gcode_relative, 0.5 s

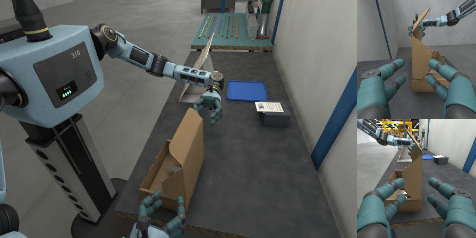R 512 -195 965, 0 98 -17, 100 1 1, 42, tips 18 -29 131, 19 29 131, -19 29 131, -19 -29 131. L 510 166 964, 1 -98 -17, -100 -1 -1, 42, tips 18 29 131, 19 -29 131, -19 -29 131, -19 29 131. Base. Camera 653 -423 1435, -31 72 -62, 94 35 -6

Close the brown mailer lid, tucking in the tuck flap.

T1 G91 G1 X4.3 Y42.6 Z-0.7 A0.1 B-1.3 C0.3 S41.8
T2 G91 G1 X4.8 Y-45.1 Z-0.3 A0.0 B-1.1 C-0.1 S41.8
